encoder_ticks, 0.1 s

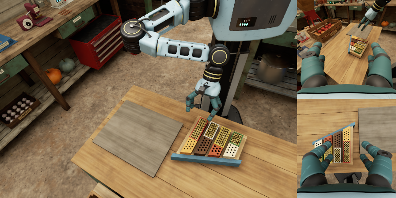R joints 81 64 -96 140 -130 93 19, 401 -238 218, 40 -25 -88, -53 -85 0, 70, tips 19 -43 131, 19 43 131, -19 43 131, -19 -43 131. L joints 34 37 -16 92 107 -82 24, 516 133 340, 8 -93 -36, -99 -4 -12, 112, tips 19 66 131, 19 -66 131, -19 -66 131, -19 66 131. Torso joints 770. Base. Camera 830 -352 824, -64 -11 -76, -3 99 -13
2967,2778,957,3637,567,3107,2265,70,19,-43,131,19,43,131,-19,43,131,-19,-43,131,2437,2472,1864,3098,3265,1119,2319,112,19,66,131,19,-66,131,-19,-66,131,-19,66,131,770,0,0,2048

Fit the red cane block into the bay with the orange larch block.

done
